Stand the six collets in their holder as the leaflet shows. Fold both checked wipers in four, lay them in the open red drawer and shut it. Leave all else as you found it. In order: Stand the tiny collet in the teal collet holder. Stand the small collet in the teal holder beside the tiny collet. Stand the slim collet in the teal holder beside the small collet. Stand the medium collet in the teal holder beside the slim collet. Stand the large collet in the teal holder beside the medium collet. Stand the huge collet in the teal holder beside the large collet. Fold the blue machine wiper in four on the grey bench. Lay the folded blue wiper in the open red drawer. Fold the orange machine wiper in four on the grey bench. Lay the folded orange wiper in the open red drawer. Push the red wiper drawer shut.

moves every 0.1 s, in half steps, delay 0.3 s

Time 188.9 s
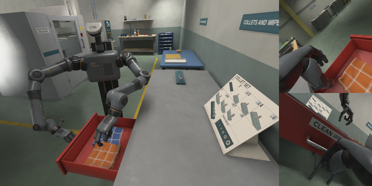C529 R377686410545589491581456462000t517542623i524554625m506549623r487541560e321578457 L450636369491599492554512583050t517486623i527420625m506420624r487460567e505596474

R598500481
R601500483m500501500
R599500483 L500500500
R598498481
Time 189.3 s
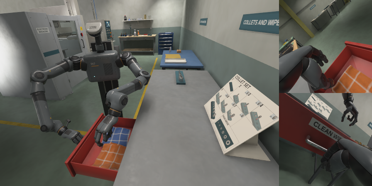C529 R395686406545589491581455462000t517542623i524554624m506549624r487541561e329581452 L450636369491599492554512583050t517486623i527420625m506420624r487460567e505596474

R598498481
R599498483499500502500m500502501 L500500500
R601498483t501503499
R601498483
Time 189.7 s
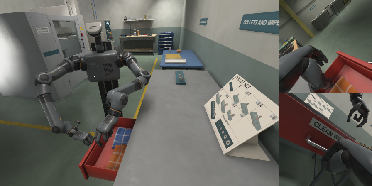C529 R415686402545589492581455462000t517542623i524554624m506549623r487541561e340584448 L450636369491599492554512584050t517486623i527420625m506420624r487460567e505596474

R598498481
R599498483m500501500
R595498484
R585496485498498500500
